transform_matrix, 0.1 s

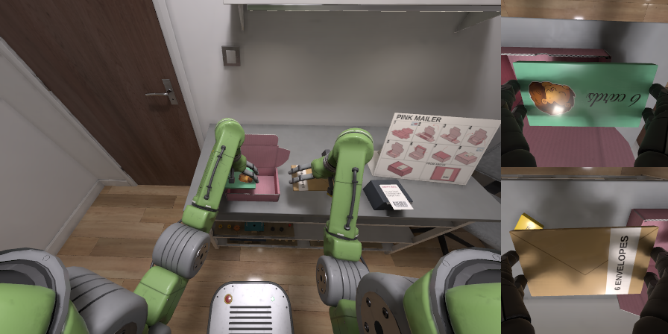R 484 -242 162, 34 0 -94, 0 100 0, 126, tips 18 -88 137, 18 89 137, -18 89 137, -18 -88 138. L 515 60 123, 14 1 -99, 3 100 1, 126, tips 18 88 137, 18 -87 138, -18 -87 138, -18 88 137. Base. Head 0 50. Camera 109 0 673, 64 0 -77, 0 -100 0
right matrix: -0.939 -0.001 0.344 0.484 0.000 1.000 0.002 -0.242 -0.344 0.002 -0.939 0.162; gripper: 0.126; thumb: 0.018 -0.088 0.137; index: 0.018 0.089 0.137; middle: -0.018 0.089 0.137; ring: -0.018 -0.088 0.138
left matrix: -0.990 0.025 0.136 0.515 0.026 1.000 0.006 0.060 -0.136 0.009 -0.991 0.123; gripper: 0.126; thumb: 0.018 0.088 0.137; index: 0.018 -0.087 0.138; middle: -0.018 -0.087 0.138; ring: -0.018 0.088 0.137
base: 0.000 0.000 0.000
head: -0.001 0.872

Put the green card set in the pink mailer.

right matrix: -0.939 -0.001 0.343 0.484 0.000 1.000 0.003 -0.242 -0.343 0.003 -0.939 0.162; thumb: 0.018 -0.076 0.143; index: 0.018 0.070 0.145; middle: -0.018 0.065 0.147; ring: -0.018 -0.063 0.147
left matrix: -0.997 0.029 0.076 0.528 0.029 1.000 -0.003 0.017 -0.076 0.000 -0.997 0.111; thumb: 0.018 0.071 0.144; index: 0.018 -0.062 0.148; middle: -0.018 -0.058 0.148; ring: -0.018 0.058 0.148
